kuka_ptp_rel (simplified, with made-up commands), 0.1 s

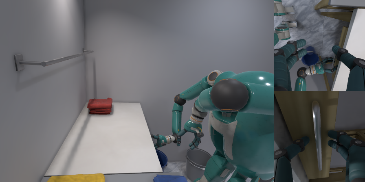R joints 37 46 -97 82 -69 -74 -36, 451 -253 693, 99 14 -7, -7 -1 -100, 39, tips 0 -30 145, 12 26 147, -12 26 146. L joints 105 33 -100 127 -109 65 119, 302 2 872, 17 -6 -98, 98 -4 17, 55, tips 0 37 146, 12 -36 147, -12 -36 147. Torso joints 479. Base. Camera 668 642 1356, -13 -95 -29, -99 12 6

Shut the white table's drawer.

R: GRIP(38.9)
R: SET_thumb({thumb_x 0.0, thumb_y 1.8, thumb_z 0.2})
R: SET_index({index_x 0.0, index_y -1.4, index_z -0.2})
L: GRIP(55.2)
